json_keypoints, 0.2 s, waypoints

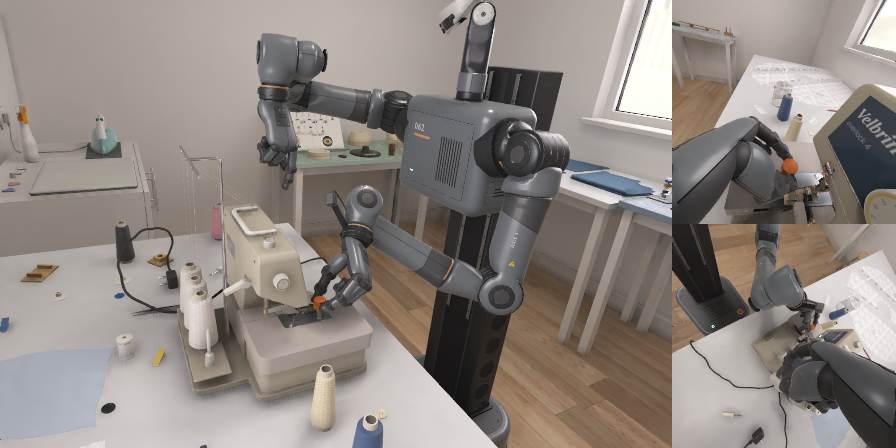R 520 -89 1068, 22 -52 -83, -16 82 -55, 0, tips 35 77 95, 30 110 121, 6 40 65, -13 38 60. L 509 168 868, 73 -2 -69, 12 -98 15, 6, tips 17 -31 123, 25 -62 125, 6 -45 64, -14 -43 56. Base. Camera 849 767 1312, -47 -79 -38, -87 49 6
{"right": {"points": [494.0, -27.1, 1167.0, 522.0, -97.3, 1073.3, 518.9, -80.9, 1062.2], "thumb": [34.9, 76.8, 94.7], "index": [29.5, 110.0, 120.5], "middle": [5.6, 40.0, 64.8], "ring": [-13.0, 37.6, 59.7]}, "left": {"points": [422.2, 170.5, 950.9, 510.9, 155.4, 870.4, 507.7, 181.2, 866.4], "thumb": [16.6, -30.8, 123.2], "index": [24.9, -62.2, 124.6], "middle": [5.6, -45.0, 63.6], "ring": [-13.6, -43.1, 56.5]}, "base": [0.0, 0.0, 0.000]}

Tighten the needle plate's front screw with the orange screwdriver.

{"right": {"thumb": [34.9, 76.7, 94.3], "index": [29.4, 109.6, 120.6], "middle": [5.6, 40.0, 64.7], "ring": [-12.8, 37.7, 59.6]}, "left": {"points": [422.9, 161.8, 947.4, 511.3, 157.6, 865.6, 507.2, 176.9, 862.7], "thumb": [19.7, -42.9, 120.0], "index": [23.9, -51.7, 121.5], "ring": [-13.5, -43.2, 56.5]}}
